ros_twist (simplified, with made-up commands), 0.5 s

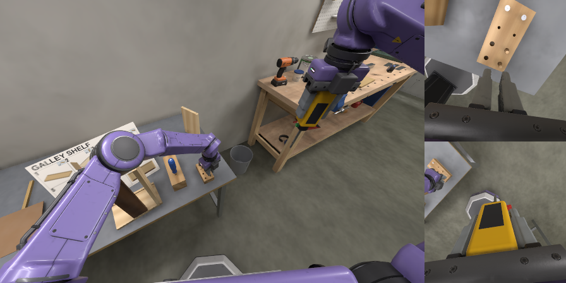R 433 -291 520, 1 0 -100, -12 -99 0, 46. L 532 -25 93, -1 0 -100, 59 -80 -1, 16. Base. Camera 130 -6 761, 67 -5 -74, -8 -100 0

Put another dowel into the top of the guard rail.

right_twist: {linear: {x: 0.000, y: 0.000, z: 0.000}, angular: {x: 0.00, y: 0.00, z: 0.00}}
right_gripper: {position: 0.036}
left_twist: {linear: {x: 0.002, y: -0.002, z: -0.013}, angular: {x: 0.00, y: 0.00, z: 0.01}}
left_gripper: {position: 0.016}
cmd_vel: {linear: {x: 0.000, y: 0.000}, angular: {z: 0.000}}
